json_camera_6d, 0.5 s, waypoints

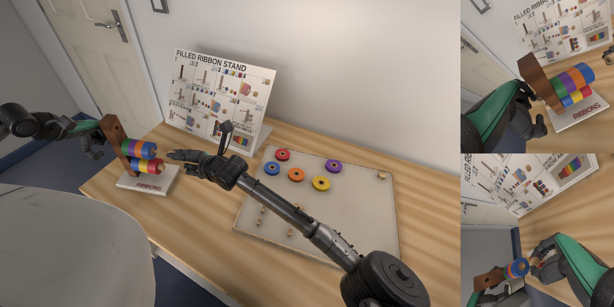R -160 4 638, -97 -11 23, 24 -1 97, 13, tips 14 33 123, 23 61 125, 6 61 125, -10 43 56, -22 41 51. L -366 -8 669, 22 70 68, -24 71 -66, 19, tips 17 -23 106, 17 -70 107, 7 -44 74, -10 -40 66, -21 -39 59. Base. Camera 601, -4 -69 -72
{"right": {"position": [-0.160, 0.004, 0.638], "rotation": [0.105, -0.994, -0.036, 0.237, -0.010, 0.971], "gripper": 0.013, "thumb": [0.014, 0.033, 0.123], "index": [0.023, 0.061, 0.125], "middle": [0.006, 0.061, 0.125], "ring": [-0.010, 0.043, 0.056], "little": [-0.022, 0.041, 0.051]}, "left": {"position": [-0.366, -0.008, 0.669], "rotation": [0.946, 0.021, -0.324, -0.241, 0.713, -0.658], "gripper": 0.019, "thumb": [0.017, -0.023, 0.106], "index": [0.017, -0.070, 0.107], "middle": [0.007, -0.044, 0.074], "ring": [-0.010, -0.040, 0.066], "little": [-0.021, -0.039, 0.059]}, "base": [0.000, 0.000, 0.000]}

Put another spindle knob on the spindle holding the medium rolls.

{"right": {"position": [-0.183, -0.002, 0.644], "rotation": [0.129, -0.990, -0.052, 0.208, -0.024, 0.978], "gripper": 0.000, "thumb": [0.017, 0.051, 0.117], "index": [0.022, 0.051, 0.121], "middle": [0.006, 0.052, 0.121], "ring": [-0.010, 0.043, 0.056], "little": [-0.021, 0.041, 0.051]}, "left": {"position": [-0.365, -0.008, 0.669], "rotation": [0.946, 0.022, -0.324, -0.242, 0.713, -0.658], "gripper": 0.019, "thumb": [0.017, -0.023, 0.106], "index": [0.017, -0.071, 0.107], "middle": [0.007, -0.044, 0.074], "ring": [-0.010, -0.041, 0.066], "little": [-0.021, -0.039, 0.060]}, "base": [0.000, 0.000, 0.000]}
